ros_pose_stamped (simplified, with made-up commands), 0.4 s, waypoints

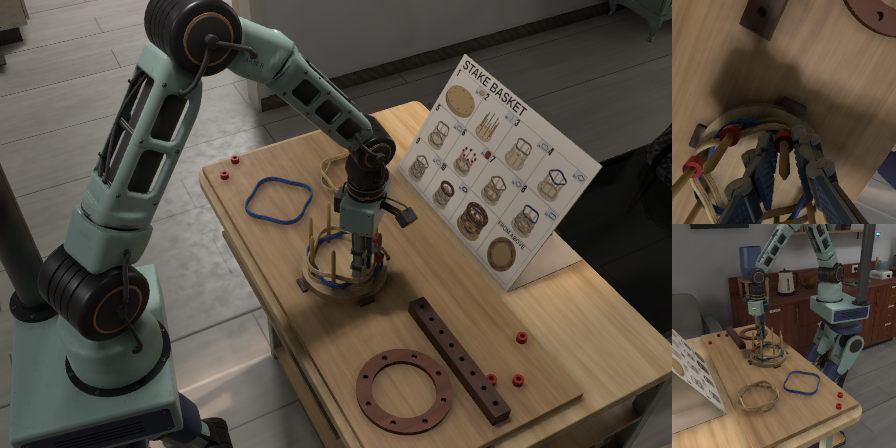R 456 145 933, 0 1 -100, -61 -79 0, 18. Base. Camera 164 -657 1874, 21 68 -70, 96 -29 0
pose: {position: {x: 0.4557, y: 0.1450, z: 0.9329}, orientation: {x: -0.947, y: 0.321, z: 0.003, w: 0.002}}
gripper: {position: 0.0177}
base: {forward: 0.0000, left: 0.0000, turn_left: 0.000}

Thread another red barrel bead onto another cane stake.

pose: {position: {x: 0.4561, y: 0.1459, z: 0.9252}, orientation: {x: -0.947, y: 0.321, z: 0.002, w: 0.004}}
gripper: {position: 0.0000}
